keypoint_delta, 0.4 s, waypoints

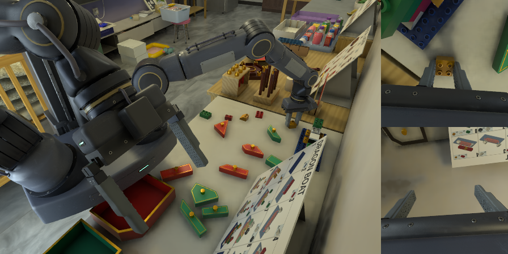R -34 255 197, 51 77 -38, 60 0 80, 110. L 418 673 845, 0 100 0, -99 0 -13, 31. Base. Camera 692, -2 63 78, 100 3 0

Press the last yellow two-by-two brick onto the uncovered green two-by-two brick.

R501499499499502502499502502 L500475500531501504470501496 B500500500
